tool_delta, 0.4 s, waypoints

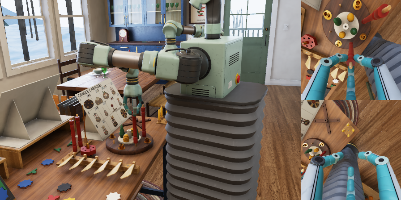R 113 316 1606, 0 100 0, 100 0 -9, 44, tips 0 -30 146, 26 15 147, -26 15 147. L -96 460 1267, 0 100 1, 76 0 66, 16, tips 0 17 146, 15 -8 146, -13 -7 146. Base. Camera 672, -1 30 95, 100 3 0

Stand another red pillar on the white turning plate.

R500500500500500500501t500499500i500500499m500500500 L501500507500500500485t500489494i484509491m516509490 B500500500
